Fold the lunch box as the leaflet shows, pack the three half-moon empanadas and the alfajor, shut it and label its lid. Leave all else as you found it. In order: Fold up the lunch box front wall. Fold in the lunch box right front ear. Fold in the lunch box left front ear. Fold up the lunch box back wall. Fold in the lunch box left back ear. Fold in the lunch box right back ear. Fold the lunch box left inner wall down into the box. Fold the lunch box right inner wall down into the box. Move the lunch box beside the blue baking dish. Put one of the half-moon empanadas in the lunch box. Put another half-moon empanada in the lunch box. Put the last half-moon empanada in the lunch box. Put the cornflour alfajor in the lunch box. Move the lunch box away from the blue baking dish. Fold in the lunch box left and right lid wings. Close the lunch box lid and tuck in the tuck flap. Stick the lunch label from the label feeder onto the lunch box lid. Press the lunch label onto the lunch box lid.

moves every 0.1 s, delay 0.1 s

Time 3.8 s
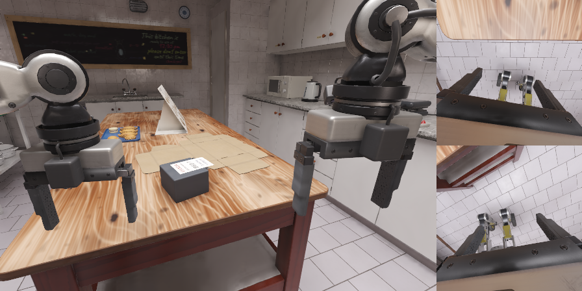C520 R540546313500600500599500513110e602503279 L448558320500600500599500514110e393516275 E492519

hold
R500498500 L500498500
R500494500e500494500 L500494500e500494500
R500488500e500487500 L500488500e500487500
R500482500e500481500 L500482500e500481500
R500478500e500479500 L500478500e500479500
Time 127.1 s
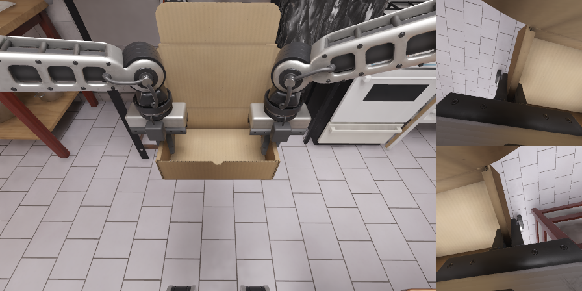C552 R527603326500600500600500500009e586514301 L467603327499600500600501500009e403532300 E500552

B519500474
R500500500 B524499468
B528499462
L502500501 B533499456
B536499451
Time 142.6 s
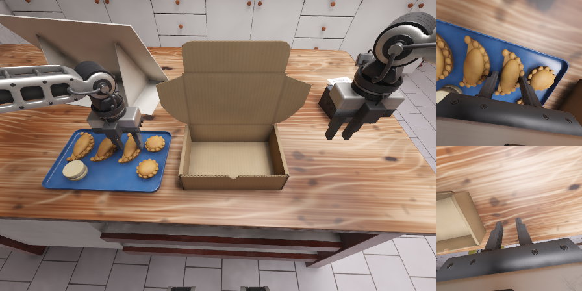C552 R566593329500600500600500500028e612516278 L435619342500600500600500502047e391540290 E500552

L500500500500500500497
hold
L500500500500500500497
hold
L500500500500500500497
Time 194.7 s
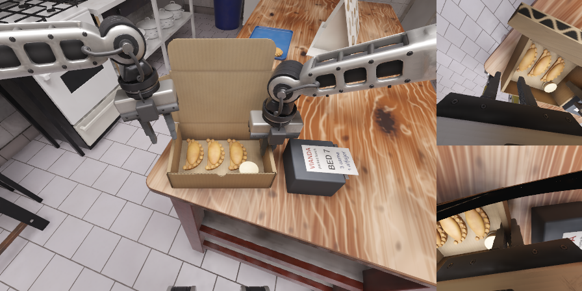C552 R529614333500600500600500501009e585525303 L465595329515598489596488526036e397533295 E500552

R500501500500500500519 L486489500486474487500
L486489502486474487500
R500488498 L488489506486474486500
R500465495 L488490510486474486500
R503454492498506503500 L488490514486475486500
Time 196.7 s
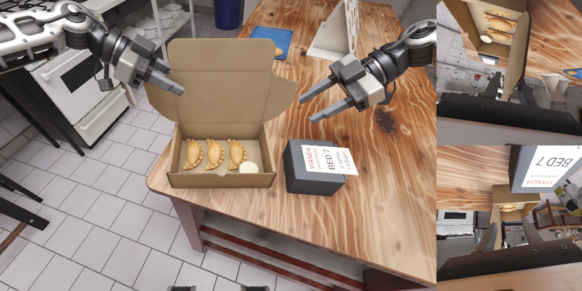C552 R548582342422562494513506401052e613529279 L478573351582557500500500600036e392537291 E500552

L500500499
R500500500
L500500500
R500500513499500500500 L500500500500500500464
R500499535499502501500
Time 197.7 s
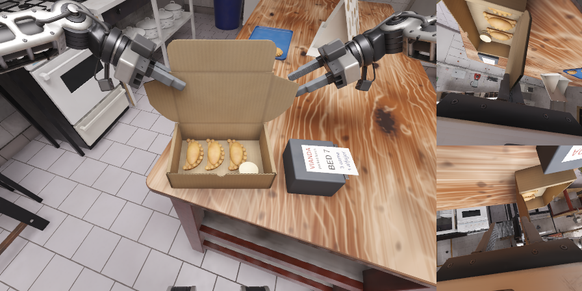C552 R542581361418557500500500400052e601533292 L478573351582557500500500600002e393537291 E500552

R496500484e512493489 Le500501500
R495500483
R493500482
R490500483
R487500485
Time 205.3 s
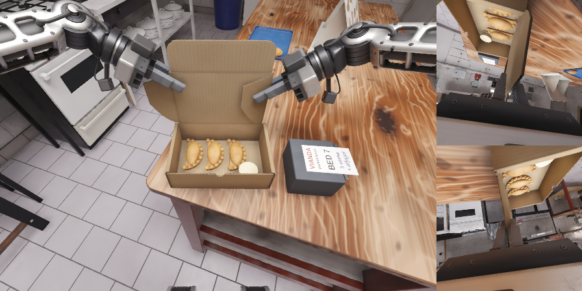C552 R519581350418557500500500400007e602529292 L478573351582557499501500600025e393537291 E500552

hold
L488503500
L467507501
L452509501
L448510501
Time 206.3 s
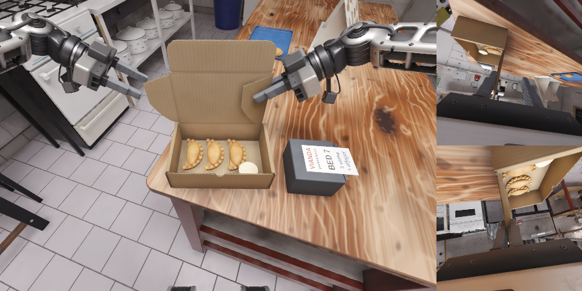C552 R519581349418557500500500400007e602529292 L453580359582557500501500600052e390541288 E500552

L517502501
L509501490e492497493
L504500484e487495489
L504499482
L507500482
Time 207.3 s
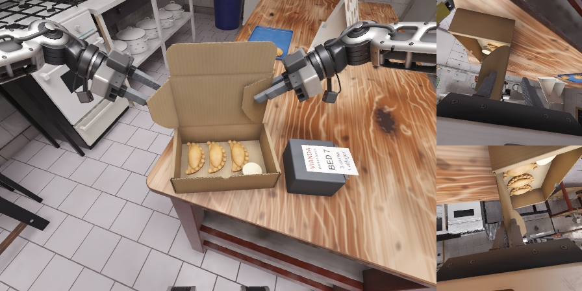C552 R519581349418557498502500400008e602529292 L465581349582558500500499600052e387540285 E500552

L521500490
L521500493
L521500498
L519500502500500500487
L516500503
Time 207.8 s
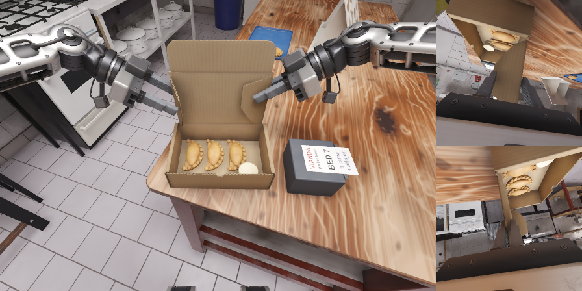C552 R519581349418557500500500400007e602529292 L475581345582558500501500600053e388540287 E500552

L512500505500499499476
L509500507
L507500507500501500490
R499500502 L504500508500501500486
L502500506500500500500
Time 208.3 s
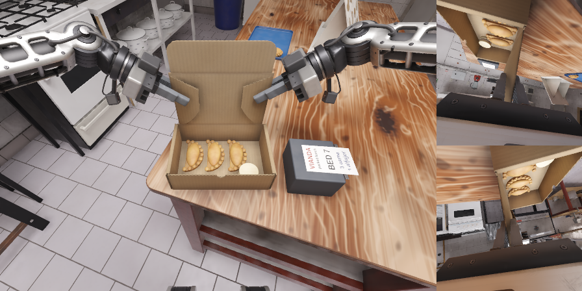C552 R519581349418557499501500400007e602529292 L480581349582558500500500600010e392541290 E500552

hold
hold
L500500500500500500495
L500500500500500500495
hold
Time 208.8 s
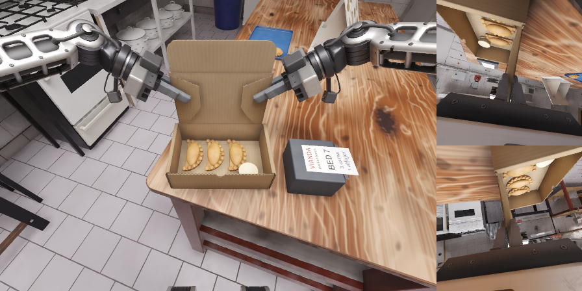C552 R519581349418557499501500400007e602529292 L480581350582558499501500600008e394541292 E500552

hold
R499500500500501500533
hold
hold
hold
R511497495500501500520
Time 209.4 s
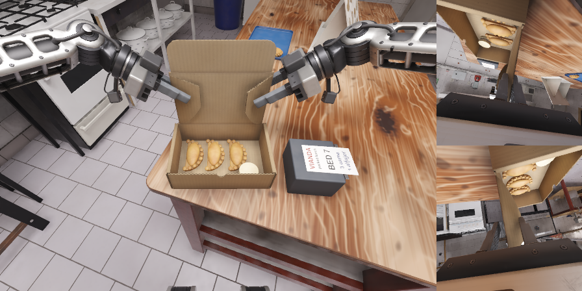C552 R519581349418557500500500400040e602529292 L480581350582557499501500600007e394541292 E500552

R528491485
R541483484500500498500
R544476494500500495500
R533471511500500490496
R515468527500499482500e479468517
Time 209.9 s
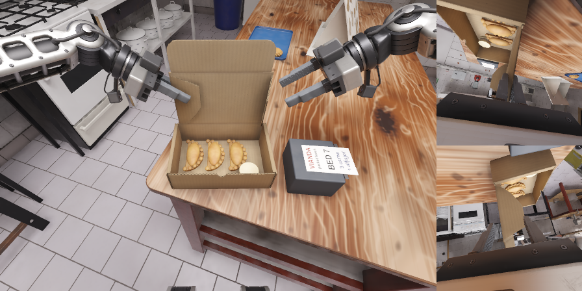C552 R536573345421561501499500400060e611526282 L480581350582557499501500600007e394541292 E500552

R500466536500499476500e460459531
R493466538500500473500
R482473529500500473500
R466482516500500474500
R455490507500500475500
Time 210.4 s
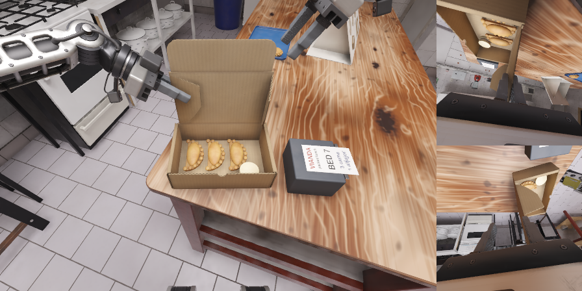C552 R533557361454589500500500400056e591507295 L480581350582557499501500600007e394541292 E500552

R451493502500501476500
R450494501500500477500
R450494501501500477500
R455496498501500482500
R466498492500500491500
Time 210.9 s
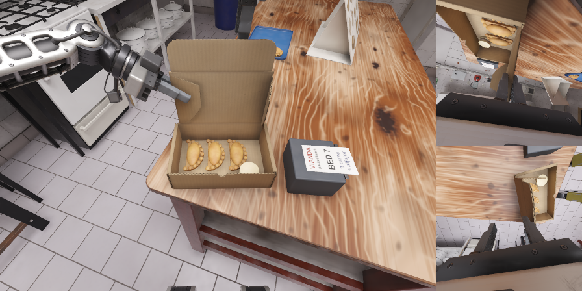C552 R507553362496600500500500400056e554500303 L480581350582557499501500600007e394541292 E500552

R480500488e485495496
R492501485
R497504482
R499507481
R498511482
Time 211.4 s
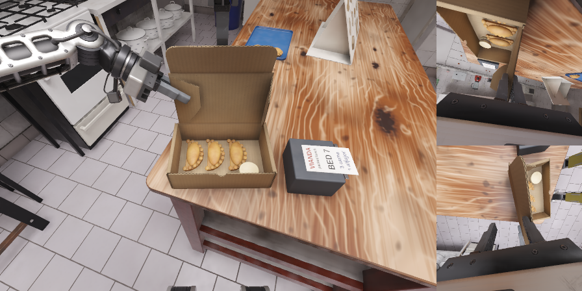C552 R500553356500600501499501400055e546497301 L480581349582558499502500600007e393541292 E500552

R498515484
R499518485
R499520485
R499520487
R499519489
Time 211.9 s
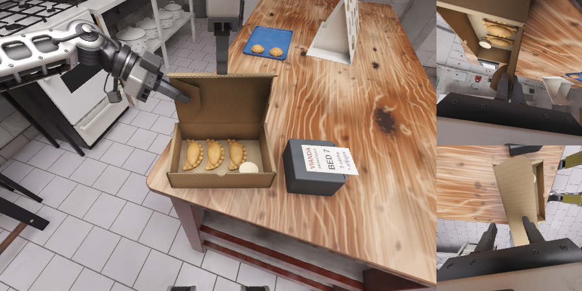C552 R499560348500600500500500400055e552494300 L480581349582558499502500600008e394541292 E500552

R499518492
R499517496
R499514499
hold
hold
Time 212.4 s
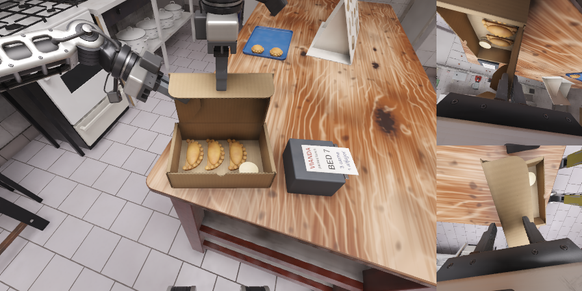C552 R499567346500600500500500400056e553495301 L480581349582558499502499600008e394541292 E500552

hold
L500500502500498500532
hold
L500500502499499500500
hold
L498499499500500500520
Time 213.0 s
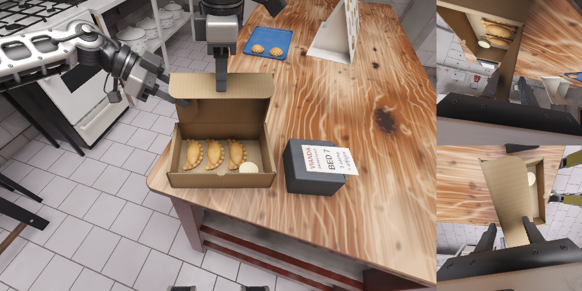C552 R499567345500600500500500400056e553495301 L480581350582558500501500600040e394541292 E500552

L482494490e484493486
L465489483e474490476
L455485488
L456486501500500501540
L468495523499500502540
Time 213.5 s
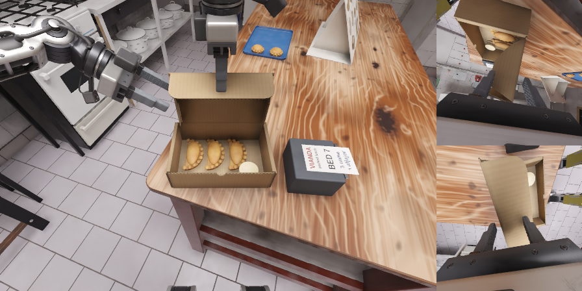C552 R499567345500600499500499400056e553495301 L468576345582558500500499600060e385538284 E500552

R500503500 L481506541499500504520
R500506494e502495497 L490513550500501505500
R500509487 L496516550500500505500
R500512481 L510523537500500504500
R500515478 L526531523
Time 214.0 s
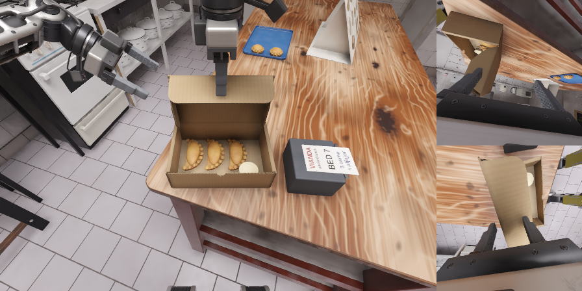C552 R499568342500600500500500400056e554494300 L457579364578563500500500600110e397539295 E500552

R500517477 L537535512
R500519476 L541535505
R500522477 L542533501
R500523479501500500500 L543532500
R500521483504500500500 L544531499
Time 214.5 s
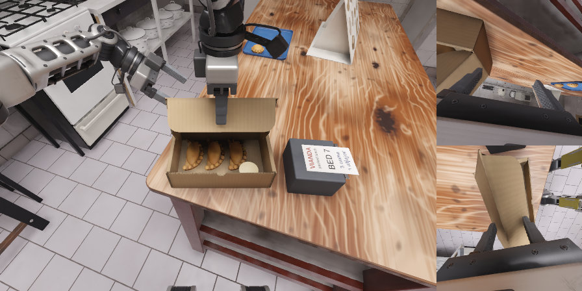C552 R499577330500600500500500400056e556492299 L475596371577564499501500600110e414547303 E500552

R500519488508500500500 L544529498
R500517492509500500500e489488492 L545525495
R501513494510500500500e487487491 L542521492
R501511495510500500500e489491493 L526513494
R501512496511500500500e490494495 L509505498
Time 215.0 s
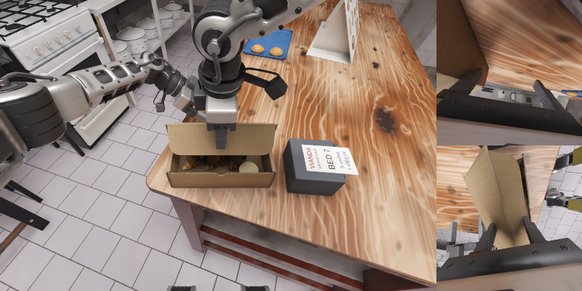C552 R499585324500599513499513401057e552487295 L498610368577564499501500600110e428555305 E500552

R500515496514500500500e481494494
R500518495517500500500e472495493
R500519495517500500500e471500495
R500517495513500500500e479507502
R500515494502500500500e499514511
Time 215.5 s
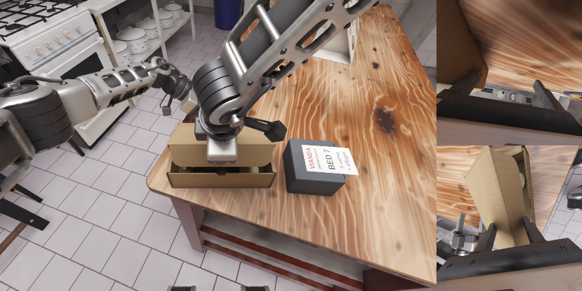C552 R499593321500592538500538408057e541485292 L501611368577564500500500600109e430555305 E500552

R500513492490500500503e517518517
R500513492483500500500e523519517
R500513492481500500500
R500513492481500501500
R500512493483500501500
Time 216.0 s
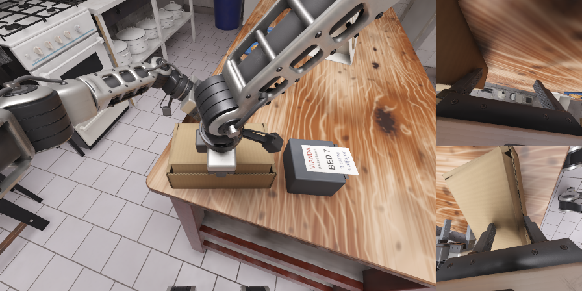C552 R499600317501597525500525403060e547493299 L501611368577564499501500600110e430555305 E500552

R500510496487500500500
R499507498491500500500
R499503499495500500500
hold
R500502500 L500500500
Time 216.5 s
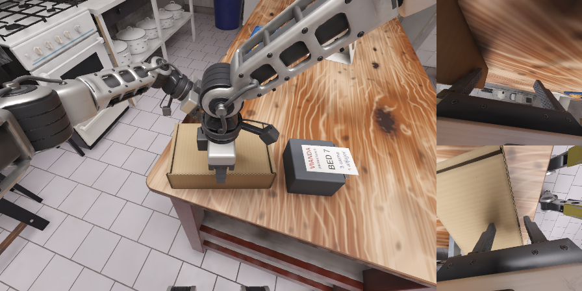C552 R499604315500600504500504400060e553502304 L501611368577564500501500600110e430555305 E500552

hold
hold
R509484503499496502500 L485485504
R518468506498492504510 L470470507e477480501
R526470507501486507500 L464462507500500501500
R531485505504481510500 L465466500500500503460
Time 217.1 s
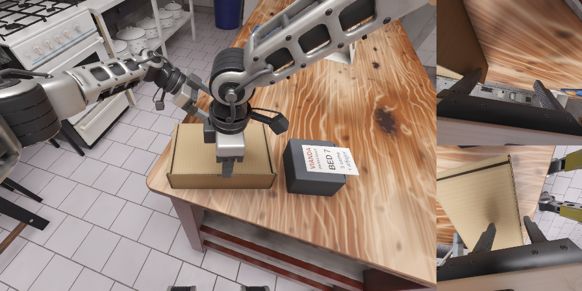C552 R503597317497600503505503400062e561499302 L495605369577564500500500600110e425551305 E500552

R533493503506479511500e562510484 L467474486500500509460
R532493503507479511500e564519480 L470482469500500514460
R531493503507479511500e564529476 L474488458500500518460
R532494503507478511500 L476491454500500519468
R533495503506478511500 L477493454499500519500
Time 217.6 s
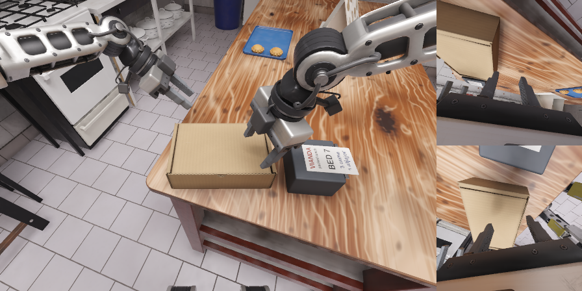C552 R520591319476597508539517410070e594506293 L478592359563578501500499600030e404536300 E500552

R533494502506478511500 L477493457499500518500
R532493502507479511500 L485496473499501512500
R532493502507479511500 L495499490
R533494502506478511500
R533493502506477511500
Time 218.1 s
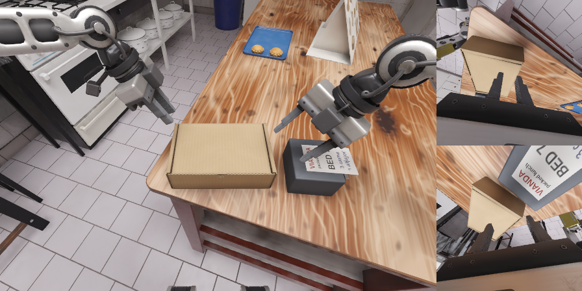C552 R537588320453588505565538434070e617520273 L469589342543590500500500600026e395525293 E500552

R532493501507478511500
R532493501507478511500
R533493501507478511500
R532494500507479511500
R525498500505484508500
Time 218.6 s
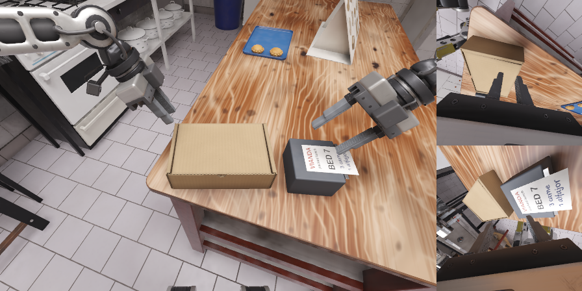C552 R555584320436576493574559469070e623528262 L469589342543590500501500600026e395525293 E500552

R517502500503490504500
R512503501502494502500
R512503501501495502500
R512504501501494503500
R511504500502494503500e499509502 Le500499500
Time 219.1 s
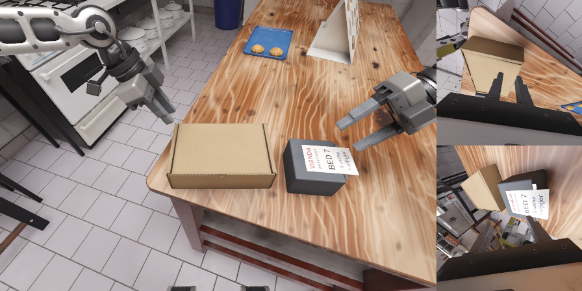C552 R565584320431571484572568487070e623529262 L469589342543590500501500600026e395525293 E500552

R512505501502495502500e500520499 Le500499500
R514510501e499528498
R514515501500499500500e499529496
R513516502e497531498
R512516502e495534498
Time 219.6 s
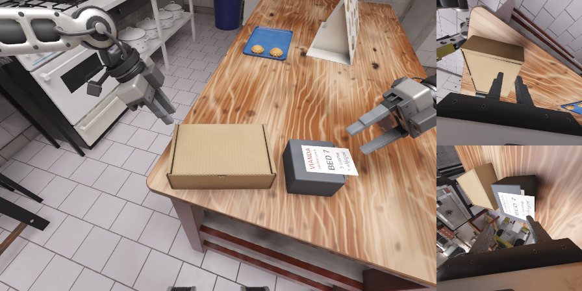C552 R572589321430569480571570494070e623540261 L469590342543590500501500600026e395525293 E500552

R511515501500500501500e494531498
R508509500e496519498
Re498508499
hold
hold
